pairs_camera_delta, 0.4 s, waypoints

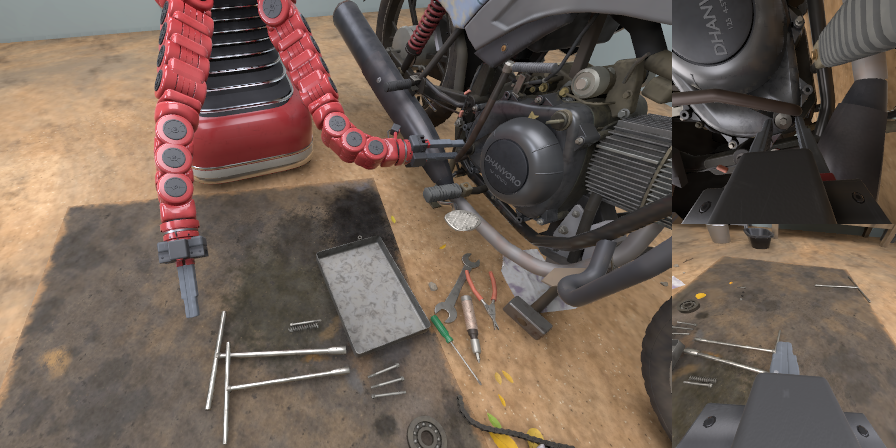R -274 165 617, 19 97 -11, -97 17 -19, 0. L 324 -201 876, 99 -8 14, -8 56 82, 32. Camera 794, 4 -64 -77

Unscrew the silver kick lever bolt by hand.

R: position x=+0 y=+0 z=+0 rotation rx=+0.2 ry=-0.3 rz=-0.1 grip=+1 | L: position x=+2 y=-1 z=-2 rotation rx=+18.3 ry=-5.2 rz=+5.2
